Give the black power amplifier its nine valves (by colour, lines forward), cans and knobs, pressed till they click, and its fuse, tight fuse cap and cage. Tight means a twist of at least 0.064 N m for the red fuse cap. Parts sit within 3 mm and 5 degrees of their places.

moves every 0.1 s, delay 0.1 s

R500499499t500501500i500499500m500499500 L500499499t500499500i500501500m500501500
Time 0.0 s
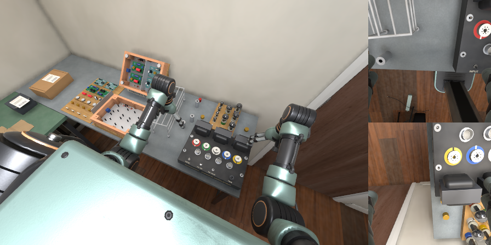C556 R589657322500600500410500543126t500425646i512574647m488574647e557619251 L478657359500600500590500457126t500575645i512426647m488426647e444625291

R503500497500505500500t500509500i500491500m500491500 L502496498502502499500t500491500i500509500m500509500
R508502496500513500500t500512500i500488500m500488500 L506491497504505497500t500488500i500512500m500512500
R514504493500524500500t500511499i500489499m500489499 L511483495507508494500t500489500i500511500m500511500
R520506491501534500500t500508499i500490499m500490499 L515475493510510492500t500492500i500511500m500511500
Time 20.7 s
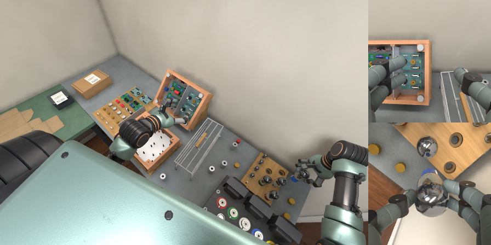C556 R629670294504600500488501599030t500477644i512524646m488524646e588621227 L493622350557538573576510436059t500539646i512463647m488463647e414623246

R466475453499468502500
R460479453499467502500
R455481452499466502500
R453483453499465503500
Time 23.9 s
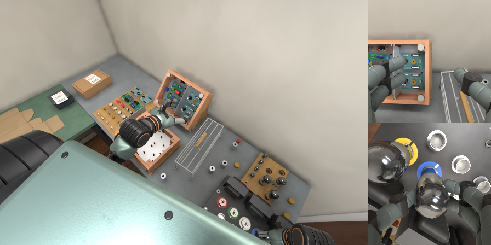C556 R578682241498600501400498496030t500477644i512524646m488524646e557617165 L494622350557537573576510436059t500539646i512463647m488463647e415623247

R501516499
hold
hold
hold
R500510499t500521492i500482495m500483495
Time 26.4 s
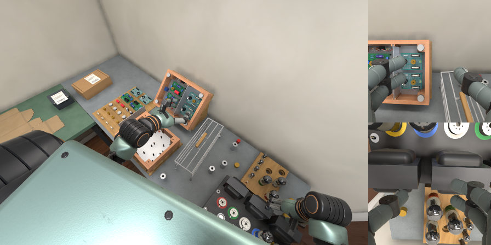C556 R592674262500600500426499567051t500465645i512533646m488534647e567625184 L493622350557538573576510436059t500539646i512463647m488463647e414623247

R530510537500541500500
R530510538500541499500
R530510537500541499500
R528509535501539499500
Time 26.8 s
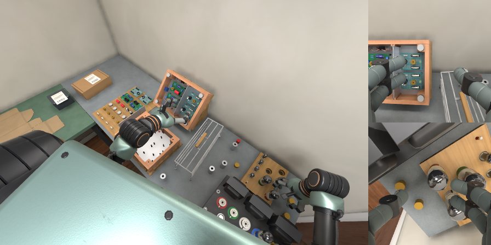C556 R605678278500600500476500597051t500465645i512533646m488534647e573628203 L493622350557538573576510436059t500539646i512463647m488463647e414623247

R526509532501536500500
R522508528501531500500
R517507522501525499500
R511507514500517499500
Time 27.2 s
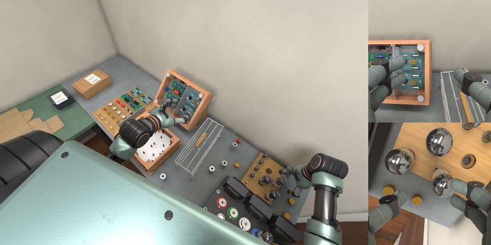C556 R615682291500600500525500597052t500465645i512533646m488534647e578626219 L493622350557538573576510436059t500539646i512463647m488463647e414623246

R507505509500511500500
R504502504501506500500
R501500501
hold
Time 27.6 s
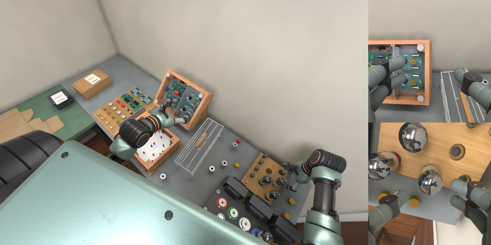C556 R618684295500600500539500592052t500465645i512533646m488534647e580625224 L493622350557538573576510436059t500539646i512463647m488463647e414623246

hold
R499505498
R499511498499499500500
R499518499
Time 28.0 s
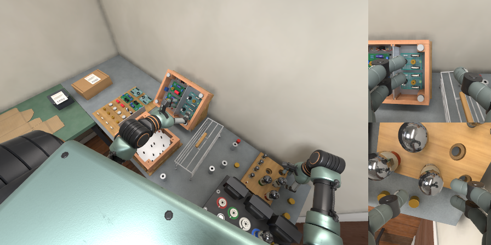C556 R618686294500600500538500592052t500465645i512533646m488534647e580625224 L493622350557538573576510436059t500539646i512463647m488463647e414623246

R500520500
R500520499
R500516499t500504501i500496501m500496500
R500511499m500495500
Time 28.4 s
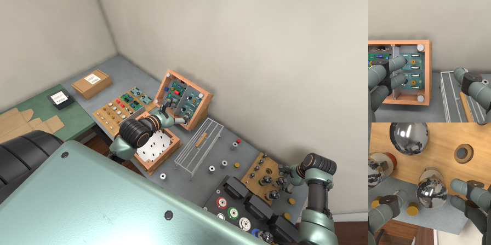C556 R618694294500600499538501593051t500465645i512533646m488534647e579625226 L493622350557538573576510436059t500539646i512463647m488463647e414623246

R499506499t500504500i500495500m500495500
Rt500505500i500495500m500495500
R499500499t500505500i500494500m500495500
Rt500505500i500495500m500495500
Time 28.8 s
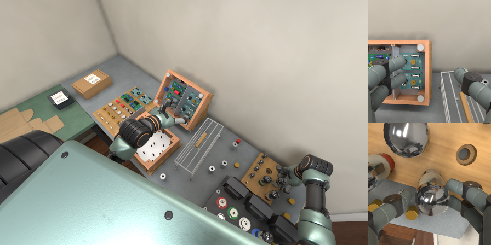C556 R618697294500600500538500593040t500471645i512527647m488528647e579625227 L493622350557538573576510436059t500539646i512463647m488463647e414623246

Rt500505500i500495500m500495500
R500499499t500501500i500499500m500499500
Rt500516494i500487496m500488496
Rt500531486i500475491m500476491
Rt500540477i500467485m500468486
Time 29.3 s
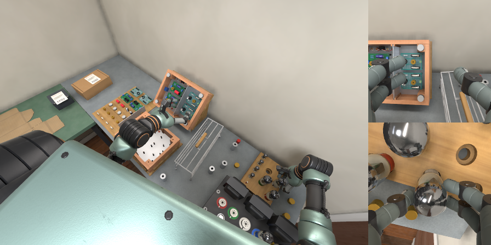C556 R618697294500600500538500593032t500475645i512524647m488524646e579625227 L493622350557538573576510436059t500539646i512463647m488463647e414623246

Rt500539478
Ri500467485m500467486
hold
hold
R499491499
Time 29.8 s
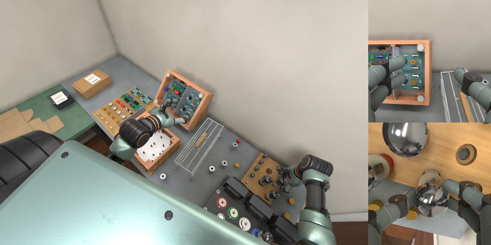C556 R618697294500600500538500593030t500477644i512524646m488524646e578625226 L493622350557538573576510436059t500539646i512463647m488463647e414623246

R499482499
R499473498
R499467495500499500500
R497461488500497499500
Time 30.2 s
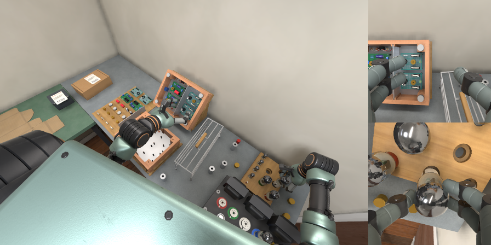C556 R618689294500600500538500593030t500477644i512524646m488524646e579625225 L493622350557538573576510436059t500539646i512463647m488463647e414623246

R495458480500494499500
R492458470500492500500
R489456464500490500500
R487461462500490501500
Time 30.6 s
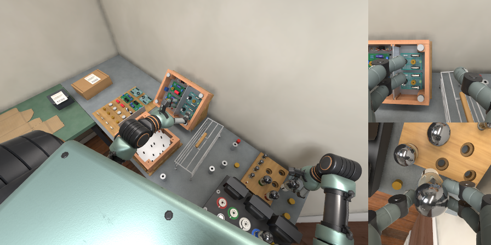C556 R616672285501600500529499596030t500477644i512524646m488524646e581626215 L493622350557538573576510436059t500539646i512463647m488463647e414623246

R486466464499491501500
R487472469499492501500
R489477475499493501500
R492484481500495501500
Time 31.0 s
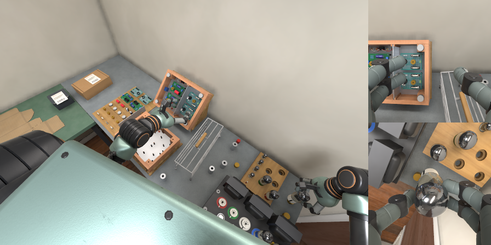C556 R610659271501600500517500599030t500477644i512524646m488524646e588622199 L493622350557538573576510436059t500539646i512463647m488463647e414623247

R494489487500497501500
R497495493
hold
R499499499
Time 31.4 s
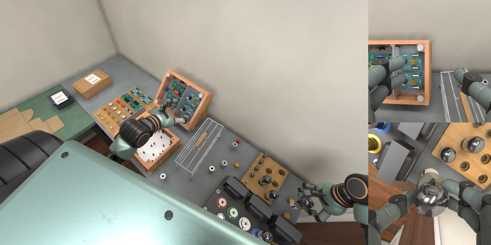C556 R609656267500600500513500599030t500477644i512524646m488524646e593618192 L493622350557538573576510436059t500539646i512463647m488463647e414623247

hold
B500501500
B498509500
B494523500
B490538500
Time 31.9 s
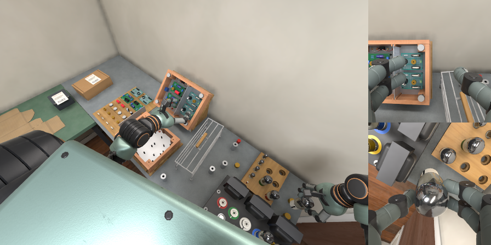C556 R608656267499600500513500599030t500477644i512524646m488524646e593617192 L493622350557538573576511436059t500539646i512463647m488463647e413623247

B488549500
B486555500
B486556499
B488547499
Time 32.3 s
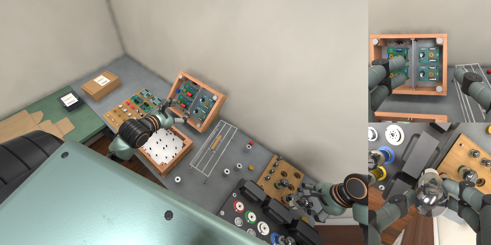C556 R608655267500600500513500599030t500477644i512524646m488524646e596618191 L493623350557538573576510436059t500539646i512463647m488463647e416622246

Rt500537480i500466484m500467485 B491535500
B496517500
hold
hold
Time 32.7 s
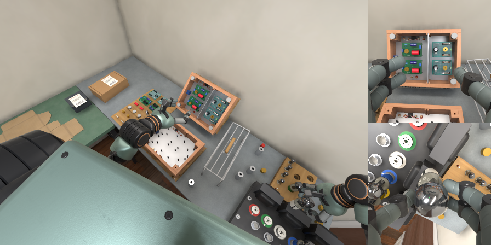C556 R610655266501600500513500599030t500476644i512523646m488524646e597617191 L495622350557537573576510436059t500539646i512463647m488463647e418623246

hold
hold
hold
hold
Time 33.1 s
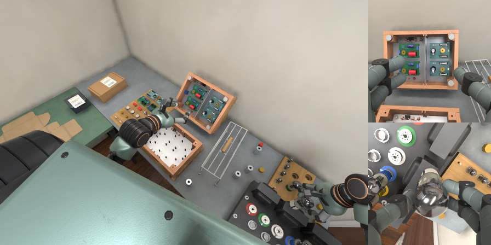C556 R608656267499600500513500599030t500476644i512523646m488524646e592617192 L493622350557538573576510436059t500539646i512463647m488463647e413623247

hold
hold
hold
hold
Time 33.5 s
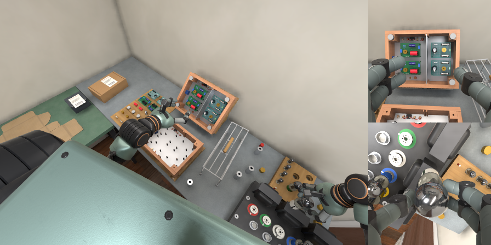C556 R609655267500600500513500599030t500476644i512523646m488524646e594617192 L494622350557538573576510436059t500539646i512463647m488463647e414623247

R496499491500497500500
R491499482500495500500
R487504470500491500500
R485510463500489501500
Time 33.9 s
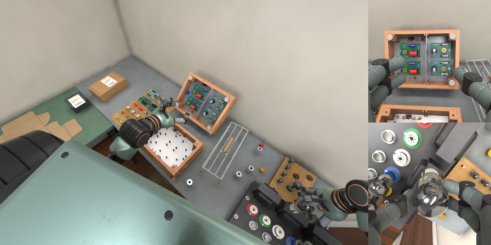C556 R607656262500600500508500600030t500476644i512524646m488524646e595615187 L493622350557538573576510436059t500539646i512463647m488463647e414623246

R486521462500487501500
R488529466501488500500
R491533473502490500500
R494530481502492500500
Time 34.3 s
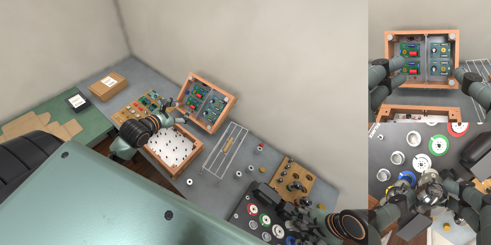C556 R601666248500600500491500600030t500476644i512523646m488524646e599603170 L493622350557538573576510436059t500539646i512463647m488463647e414623247

R497525488501495500500
R498518493500497500500
R499509497
hold
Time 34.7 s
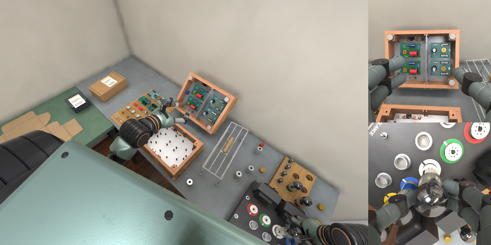C556 R601675243499600502484498599030t500476644i512523646m488524646e594602165 L493622350557538573576510436059t500539646i512463647m488463647e414623247

hold
R499501500500500499500
R499503501
R499504501
R499505500
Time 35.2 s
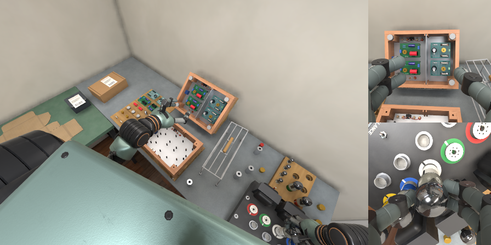C556 R600676244500600502484498599030t500476644i512523646m488524646e591605165 L493622350557538573576510436059t500539646i512463647m488463647e414623247

R499506499
R499506500
R500506500
R500508500
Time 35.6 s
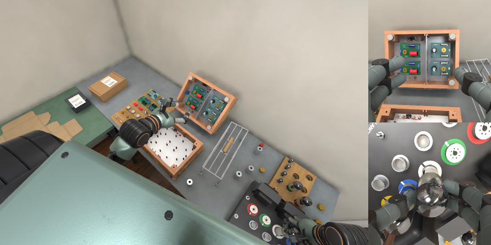C556 R600679244500600502484498599030t500476644i512523646m488524646e588607165 L493622350557538573576510436059t500539646i512463647m488463647e414623247

R499510499
R499511499
R500512499
R501514499t500538478i500467485m500468486
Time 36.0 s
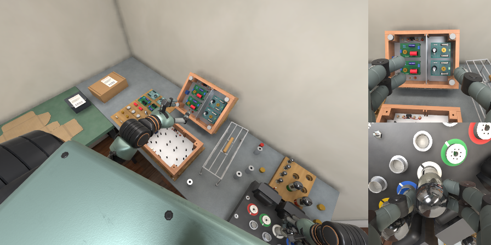C556 R601681244500600502484498599030t500477644i512523646m488524646e586609166 L494622350557537573576510436059t500539646i512463647m488463647e415623247

R501513499
R500515499
hold
hold
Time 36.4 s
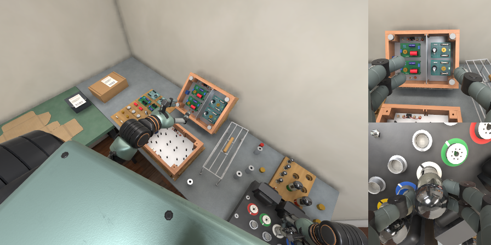C556 R601683245501600502483498599030t500476643i512523646m488523645e586610167 L494622351557537573576510436059t500539646i512463647m488463647e415623247

hold
R500510498t500521492i500483495m500483495
R500505498t500501500i500499500m500500501
R500502498t500499500i500501500m500501500
R500500498t500498500i500502500m500502500
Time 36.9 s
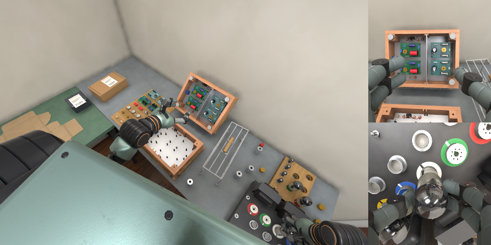C556 R601682244501600502484498599032t500475643i512524646m488524646e586610167 L494622350557537573576510436059t500539646i512463647m488463647e415623247

R500498499t500497500i500503500m500503500
Rm500502500
hold
R499498499t500500501i500503500m500502500
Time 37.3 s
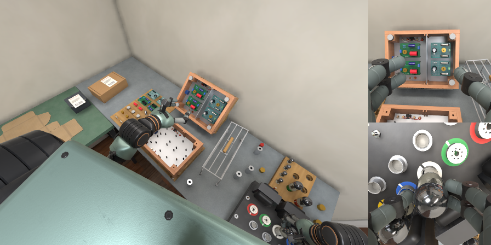C556 R601682244500600502484498599038t500472643i512527646m488527646e586609166 L493622350557538573576510436059t500539646i512463647m488463647e414623247

R499491500t500498501i500503500m500503500
R499482500t500497502i500503501
R500476500499500500500m500502501
R501476500t500498501
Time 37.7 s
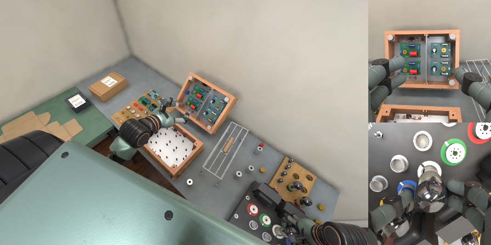C556 R600679244500600502484498599043t500470644i512530646m488530646e589607165 L493622350557538573576510436059t500539646i512463647m488463647e414623247

R506481505499503500500i500501500
R512489511499507500500t500497500i500503500m500503500
R520497521500513500500
R525502530500517500500
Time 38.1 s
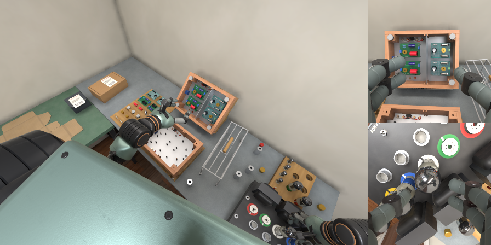C556 R603671246500600500488500599047t500468645i512532647m488531647e596603168 L493622350557538573576510436059t500539646i512463647m488463647e414623247

R530507539500522500500
R533511545500526499500
R534513548500527499500
R533513549500528499500
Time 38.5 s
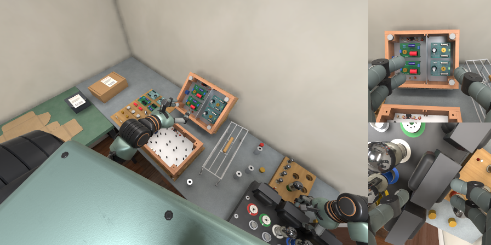C556 R615674261500600500519500598051t500466645i512533647m488534647e592616185 L493622350557538573576510436059t500539646i512463647m488463647e414623247

R531513546501526499500
R529513541501524499500
R525512534501520499500
R520510527501516499500
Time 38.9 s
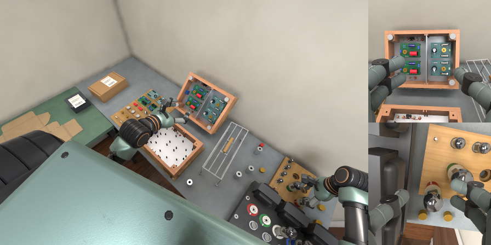C556 R629680280500600500553500585051t500466645i512534647m488534647e590622210 L493622350557538573576510436059t500539646i512463647m488463647e414623246

R514509518500512499500
R508507511500508499500
R504504505
hold
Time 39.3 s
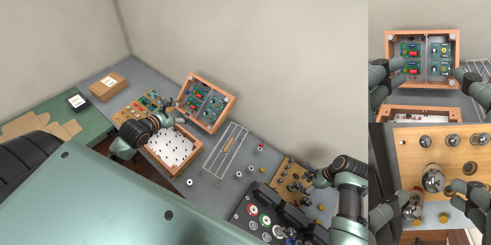C556 R635684289500600500568500573051t500466645i512534647m488534647e591620222 L493622350557538573576510436059t500539646i512463647m488463647e414623246

hold
hold
R499499499
R499500499
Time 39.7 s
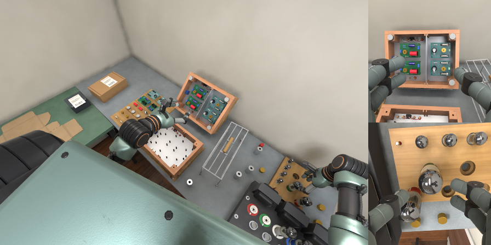C556 R635684290501600500569499573051t500466645i512534647m488534647e591620223 L493622350557538573576510436059t500539646i512463647m488463647e414623246

R499504499
R499510499500500501500
R499517500
R499520500
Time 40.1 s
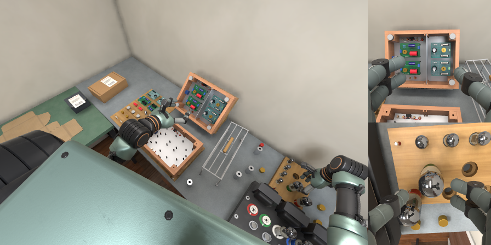C556 R635687290500600500569500573051t500466645i512534647m488534647e591620224 L493622350557538573576510436059t500539646i512463647m488463647e414623246

R499520500
R500516499t500504500i500496500m500496500
R499511499i500495500m500495500
R499506499t500505500i500495500m500495500
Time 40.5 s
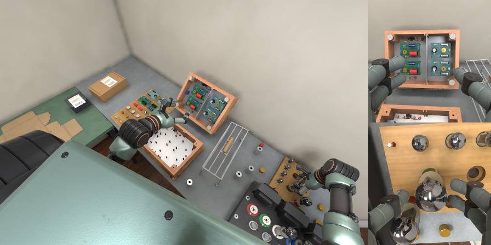C556 R635696289500600500569500573048t500467645i512532647m488532647e590620226 L493622350557538573576510436059t500539646i512463647m488463647e414623246

Rt500505500i500495500m500495500
R500500499t500505500i500495500m500495500
Rt500505500i500495500m500495500
Rt500504500i500495500m500495500
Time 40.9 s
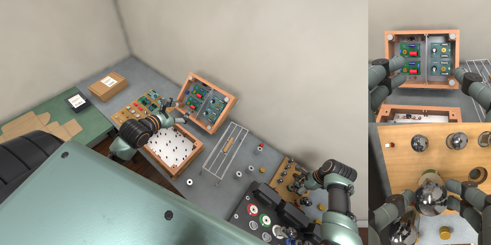C556 R635697290500600500569500573036t500473645i512526647m488527647e590620227 L493622350557538573576510436059t500539646i512463647m488463647e414623246

Rt500501500i500499500m500499500
Rt500516495i500488496m500488496
Rt500531486i500476491m500476491
Rt500540477i500468485m500467485
R499499499i500468486
Ri500467485m500467485
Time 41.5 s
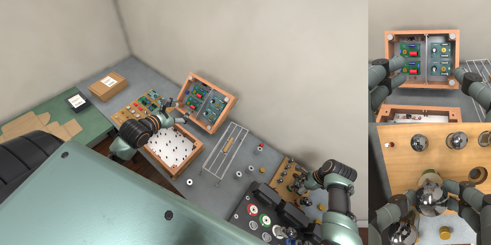C556 R635697290500600500569500573030t500477644i512524646m488524646e590620227 L493622350557538573576510436059t500539646i512463647m488463647e414623246

Rm500466485
Rt500538479
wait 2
R499489499
R499479499
R498470498500498500500
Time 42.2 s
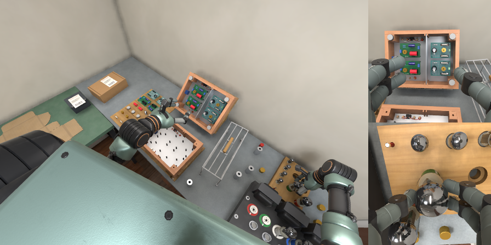C556 R635696290500600500569500573030t500477644i512524646m488525646e590620226 L493622350557538573576510436059t500539646i512463647m488463647e414623246

R495466496500494500500
R489462492500485500500
R483460487500475500500
R477460483501466500500
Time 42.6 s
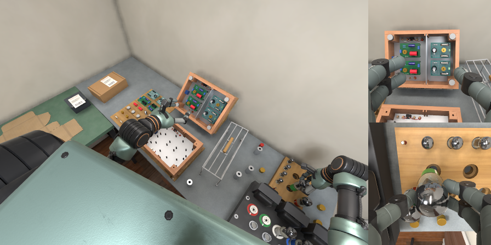C556 R633682288500600500561500579030t500477644i512524646m488524646e591621220 L493622350557538573576510436059t500539646i512463647m488463647e414623246

R473460480501460500500
R470461478500457500500
R469464477500455500500
R469470477500456500500
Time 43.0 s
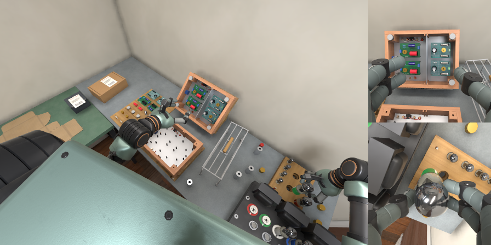C556 R623666281501600502511498599030t500477644i512524646m488524646e591621208 L493622350557538573576510436059t500539646i512463647m488463647e414623246

R468475476500456500500
R466484474499457501500
R465492472499456502500
R465502472499456502500
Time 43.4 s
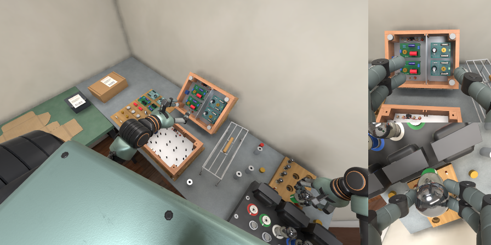C556 R610656271500600502450499587030t500477644i512524646m488524646e592619195 L493622350557538573576510436059t500539646i512463647m488463647e414623247

R467511473500457501500
R469522476500459501500
R473529479500462501500
R479531484501469501500
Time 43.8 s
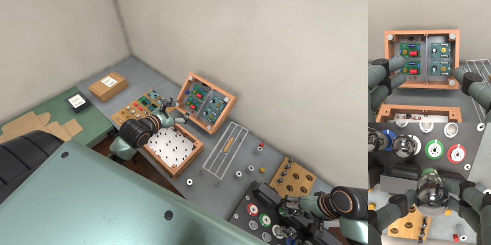C556 R596661260498600500409498542030t500477644i512524646m488524646e584620184 L493622350557538573576510436059t500539646i512463647m488463647e414623247

R486530488501476500500
R492524493500484500500
R495517496500491500500
R498509498
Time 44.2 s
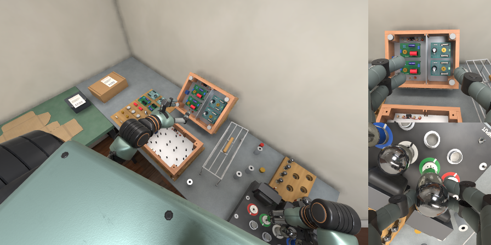C556 R590673255497600500400497507030t500477644i512524646m488524646e572622178 L494622350557538573576510436059t500539646i512463647m488463647e414623247

hold
hold
hold
R500501500
R500503500500500499500
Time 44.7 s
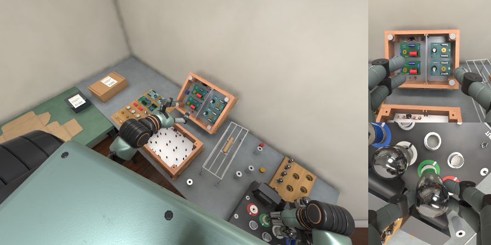C556 R589675254497600500400497504030t500477644i512524646m488524646e570622178 L493622350557538573576510436059t500539646i512463647m488463647e414623247

R500505500
R500506500
R500506500
R499505499
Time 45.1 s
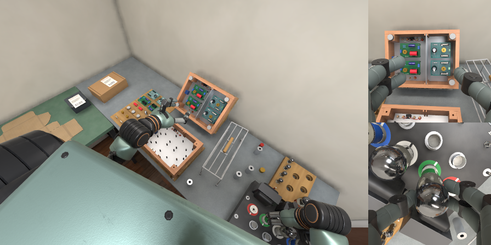C556 R590678254498600500400498504030t500477644i512524646m488524646e568623178 L493622350557538573576510436059t500539646i512463647m488463647e414623247

R499507499
R499509499
R500510499
R500510499
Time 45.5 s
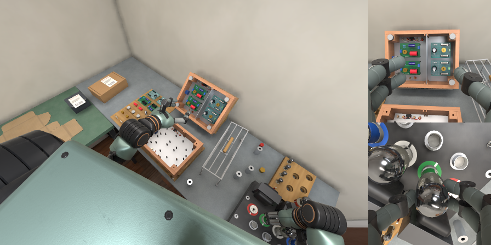C556 R590680255498600500400498504030t500477644i512524646m488524646e567623179 L493622350557538573576510436059t500539646i512463647m488463647e414623247

R500512499
R500515498
R500514499
R500515499
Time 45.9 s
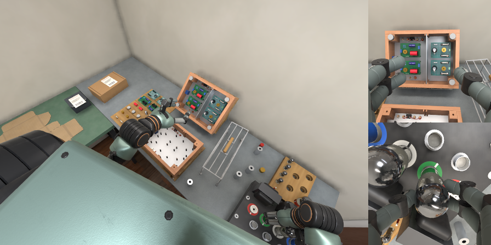C556 R590682255498600501400498504030t500477644i512524646m488524646e567624180 L494622350557537573576510436059t500539646i512463647m488463647e415623247

R500515499i500468486m500467486
hold
hold
R500510499t500521492i500483495m500483495
